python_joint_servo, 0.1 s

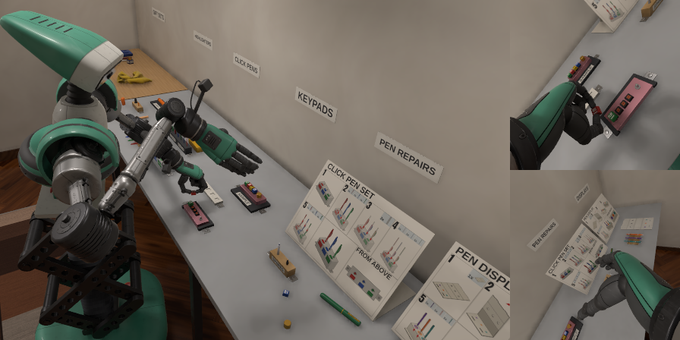R joints 54 87 -13 137 -113 86 -48, 477 -291 408, 66 46 -59, 43 -88 -20, 96, tips 15 -12 123, 21 106 124, 4 106 125, -13 107 122, -28 104 102. L joints 41 30 -68 130 9 -96 67, 384 6 61, 0 -1 -100, -99 12 0, 6, tips 17 -31 107, 18 -60 108, 7 -45 63, -10 -42 56, -22 -42 51. Torso joints 245. Base. Camera 223 -1138 919, 27 79 -54, 95 -29 6
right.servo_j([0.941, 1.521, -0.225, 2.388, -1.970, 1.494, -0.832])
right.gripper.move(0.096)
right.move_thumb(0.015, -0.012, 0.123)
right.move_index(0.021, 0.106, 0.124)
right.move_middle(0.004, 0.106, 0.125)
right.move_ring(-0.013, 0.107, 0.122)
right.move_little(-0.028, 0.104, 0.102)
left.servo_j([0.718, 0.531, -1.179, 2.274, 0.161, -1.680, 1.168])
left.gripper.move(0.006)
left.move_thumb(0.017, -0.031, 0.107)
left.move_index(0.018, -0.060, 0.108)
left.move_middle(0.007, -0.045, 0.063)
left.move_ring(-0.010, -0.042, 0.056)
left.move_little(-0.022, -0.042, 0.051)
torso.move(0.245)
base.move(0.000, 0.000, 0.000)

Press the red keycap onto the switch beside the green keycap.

right.servo_j([0.938, 1.525, -0.226, 2.389, -1.970, 1.488, -0.829])
left.servo_j([0.709, 0.358, -1.239, 2.160, 0.023, -1.862, 1.360])
left.gripper.move(0.000)
left.move_thumb(0.018, -0.036, 0.104)
left.move_index(0.019, -0.053, 0.105)
left.move_middle(0.007, -0.045, 0.062)
left.move_ring(-0.010, -0.042, 0.057)
left.move_little(-0.021, -0.041, 0.051)
torso.move(0.246)
